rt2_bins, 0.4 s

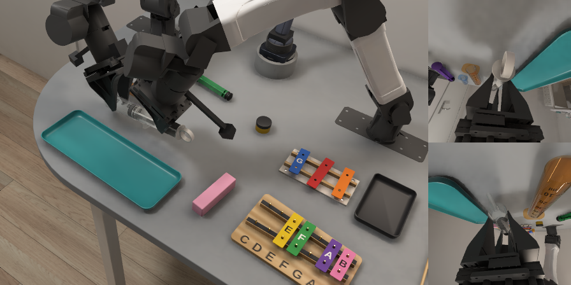R 362 -186 838, 13 62 -77, -99 3 -14, 31. L 365 -60 847, -6 -50 -86, 100 -1 -6, 19. Camera 866 327 1486, -60 -33 -73, -55 84 7

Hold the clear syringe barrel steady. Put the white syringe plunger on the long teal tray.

0 131 131 130 127 141 133 184 128 133 129 123 85 129 223
